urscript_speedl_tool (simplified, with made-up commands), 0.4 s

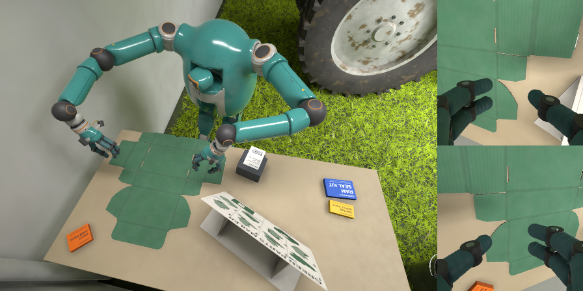R -473 724 446, 34 92 -20, 92 -37 -11, 40, tips 0 -29 146, 12 28 147, -12 28 147. L -65 738 382, -38 92 -6, 91 36 -21, 39, tips 0 29 145, 12 -27 147, -12 -28 147. Base. Camera 898, 0 83 56, 100 0 0

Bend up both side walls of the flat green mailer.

right: speedl(in_tool([0.000, 0.000, 0.000, 0.00, 0.00, 0.00]), a=5)
right: rq_move(173)
right: set_thumb([0.000, 0.000, 0.000])
right: set_index([0.000, 0.000, 0.000])
right: set_middle([0.000, 0.000, 0.000])
left: speedl(in_tool([0.000, 0.000, 0.000, 0.00, 0.00, 0.00]), a=5)
left: rq_move(176)
left: set_thumb([0.000, 0.000, 0.000])
left: set_index([0.000, 0.000, 0.000])
left: set_middle([0.000, 0.000, 0.000])
set_base([0.026, 0.000, -0.067])
